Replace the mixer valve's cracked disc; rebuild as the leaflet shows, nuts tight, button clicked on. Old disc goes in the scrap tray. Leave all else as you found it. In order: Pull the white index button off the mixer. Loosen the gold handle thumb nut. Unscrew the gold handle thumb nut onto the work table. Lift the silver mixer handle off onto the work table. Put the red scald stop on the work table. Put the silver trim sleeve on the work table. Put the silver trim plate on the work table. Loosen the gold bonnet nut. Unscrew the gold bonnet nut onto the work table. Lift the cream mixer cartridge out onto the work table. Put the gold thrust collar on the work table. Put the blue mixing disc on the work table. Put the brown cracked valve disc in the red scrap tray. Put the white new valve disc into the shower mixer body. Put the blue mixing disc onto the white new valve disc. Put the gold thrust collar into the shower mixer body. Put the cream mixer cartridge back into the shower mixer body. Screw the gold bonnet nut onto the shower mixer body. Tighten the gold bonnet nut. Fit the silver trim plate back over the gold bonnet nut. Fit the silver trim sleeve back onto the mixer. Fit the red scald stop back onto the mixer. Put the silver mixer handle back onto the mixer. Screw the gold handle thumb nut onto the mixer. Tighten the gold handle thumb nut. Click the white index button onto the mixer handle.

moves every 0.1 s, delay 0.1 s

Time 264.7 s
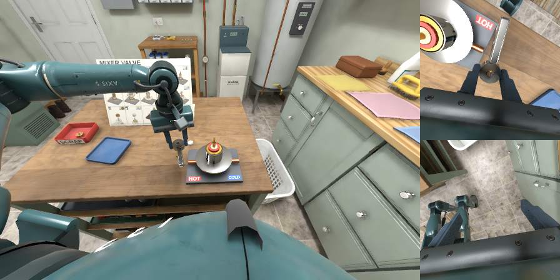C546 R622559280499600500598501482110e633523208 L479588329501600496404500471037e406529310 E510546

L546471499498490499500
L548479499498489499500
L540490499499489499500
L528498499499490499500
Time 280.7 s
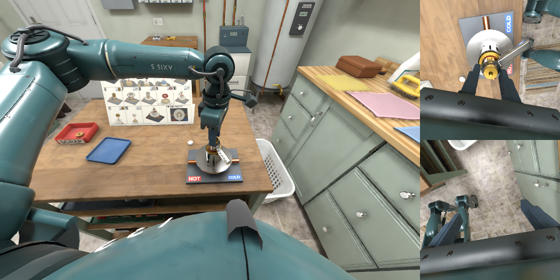C546 R622559280499600500598501482110e633523208 L506583328500600500478500402035e432523318 E510546

L500500500500444500500
L500500500501445501500e501491498
L500500500501445501500
L500500500500445500500
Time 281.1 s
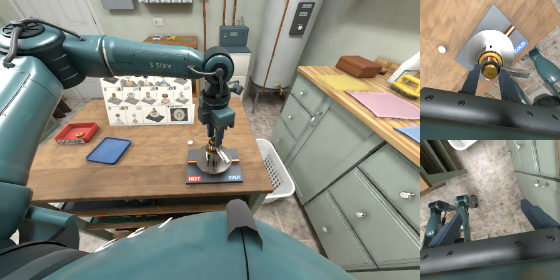C546 R622559280499600500598501482110e633523208 L506583328500600500557500418035e432521318 E510546

L500500500500445500500
L500499500500445500500e502489497
L500500499500445501500
L500500500501445501500
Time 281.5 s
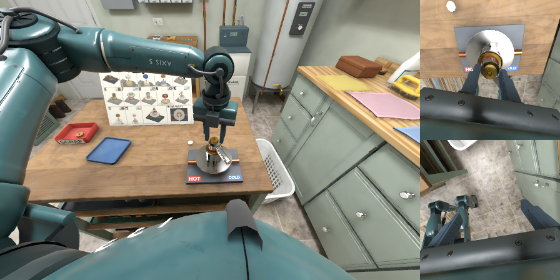C546 R622559280499600500598501482110e633523208 L506583328500600500599500487035e432517317 E510546

L500500500501445500500
L500500500500445500500
L500500500500445500500
L500500500500445501500e505487495
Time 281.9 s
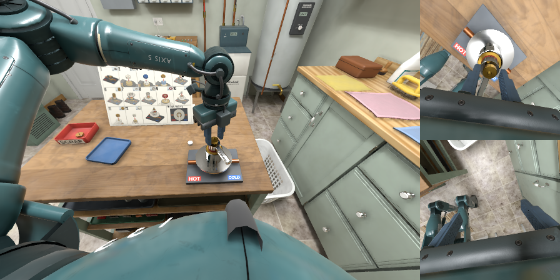C546 R622559280499600500598501482110e633523208 L506583328500600500583500556035e433513316 E510546

L500500500500448501500
L500499500500467500500
hold
hold
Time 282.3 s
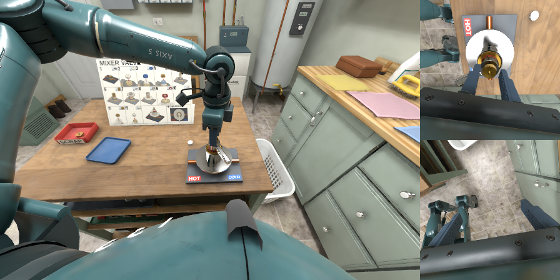C546 R622559280499600500598501482110e633523208 L506582328500600500518500598035e435509314 E510546

L500501500500500500465
hold
hold
hold
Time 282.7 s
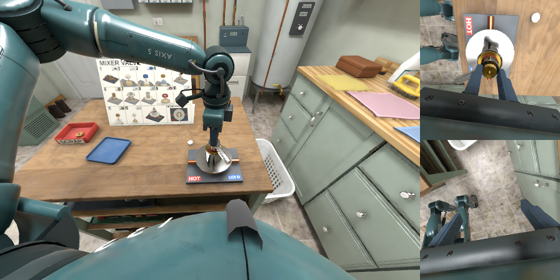C546 R622559280499600500598501482110e633523208 L506582328501600500517500599028e434509314 E510546

hold
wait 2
L500502501
L500503501500504501500
L500504501500524500500
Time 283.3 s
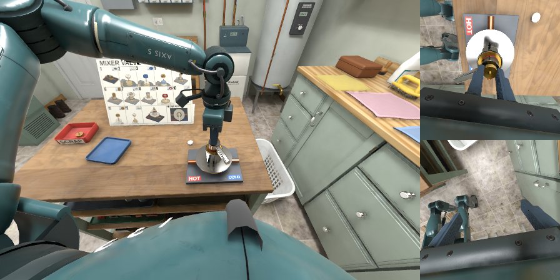C546 R622559280499600500598501482110e633523208 L506582328500600500518500598022e434509314 E510546

L500504501500544500500
L500504501500554500500
L500504501500556500500
L500504501500556500500
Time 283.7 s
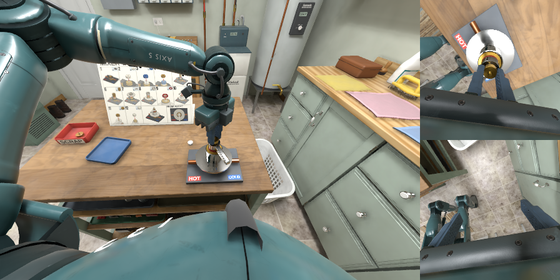C546 R622559280499600500598501482110e633523208 L506582328500600500573500568022e434512315 E510546

L500504501500556499500e498509503
L500504501500556499500
L500504501500556500500
L501504501500556500500
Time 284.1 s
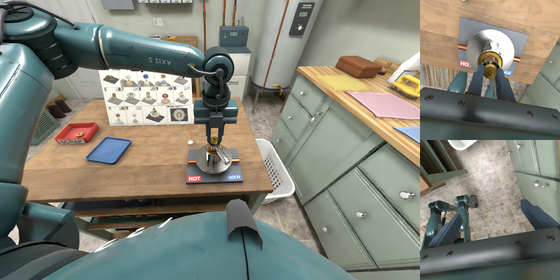C546 R622559280499600500598501482110e633523208 L506583328500600500600500492022e433516317 E510546

L501504501499557499500
L501504501499557499500
L500504500500556499500e499507502
L500504500500556499500e498505501
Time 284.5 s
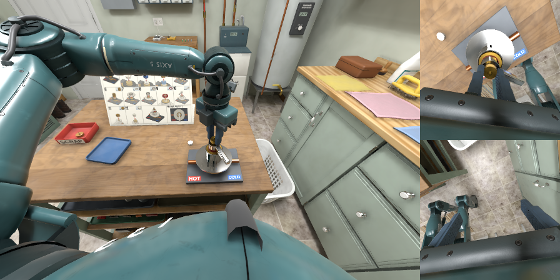C546 R622559280499600500598501482110e633523208 L506583328500600500561500421022e432521318 E510546

L501504501499556500500
L501504501499556500500
L501504500499556499500
L500504500499557499500
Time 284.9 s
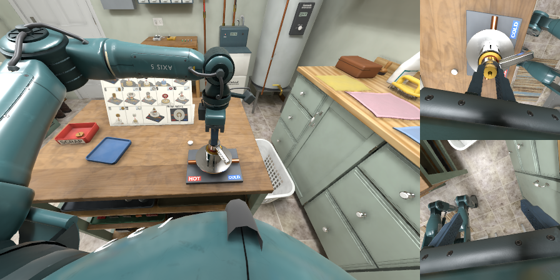C546 R622559280499600500598501482110e633523208 L506583328500600500483500402022e432523318 E510546

L500504500499557499500
L501504500499556500500e500505501
L501504500499556500500
L500504500499556500500
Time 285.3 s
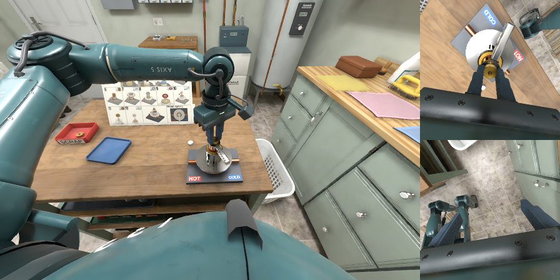C546 R622559280499600500598501482110e633523208 L506583328500600501415500447022e432526319 E510546

L500504500499556499500
L500504500499556500500
L501504500499556500500e501505501
L501504500499557500500e501504501
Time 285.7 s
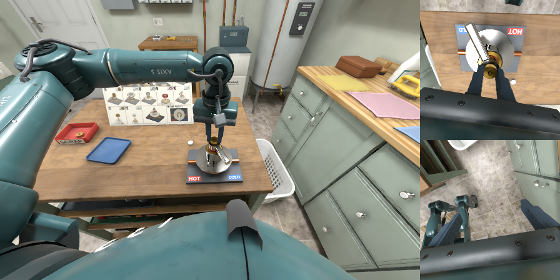C546 R622559280499600500598501482110e633523208 L506583328500600501404500527022e431529319 E510546

L500504500499557500500e501505501
L500504500499556500500e500507501
L500504500499552500500e501507501
L500504500499533500500e501505501
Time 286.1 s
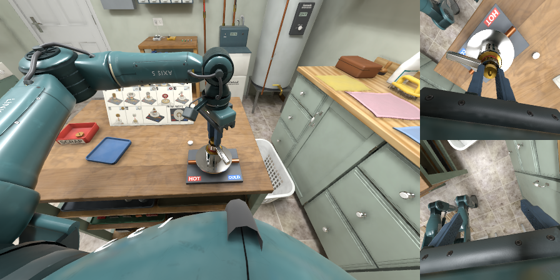C546 R622559280499600500598501482110e633523208 L506583328500600500455500589022e431530320 E510546

L500504500500513500500e499501500
Le500501500
hold
hold
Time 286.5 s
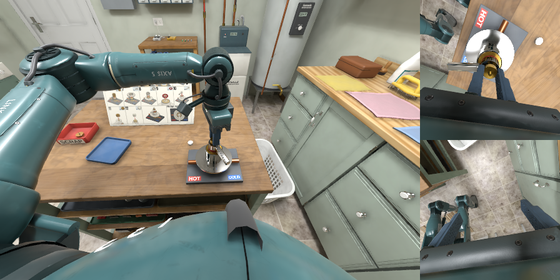C546 R622559280499600500598501482110e633523208 L506583328500600501474499596022e431531320 E510546

L501502501
L501500501499500500513
hold
L500500500
hold
